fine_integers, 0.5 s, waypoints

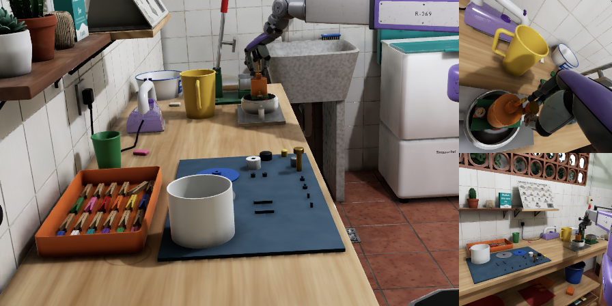R 316 -736 146, -4 3 -100, 50 -86 -4, 22, tips 15 27 122, 25 64 123, 7 64 123, -8 28 65, -17 31 57. Base. Camera 1371 894 513, -47 -82 -32, -86 51 -6
31628,-73599,14598,-29949,-8124,412,2179,1494,2722,12213,2494,6371,12305,665,6432,12316,-764,2843,6502,-1665,3104,5665,0,0,0

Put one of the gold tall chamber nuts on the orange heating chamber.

31646,-73635,14729,-22646,-21021,721,2100,1490,2805,12212,2483,6364,12280,665,6331,12297,-771,2848,6437,-1604,3098,5777,-1,-1,4
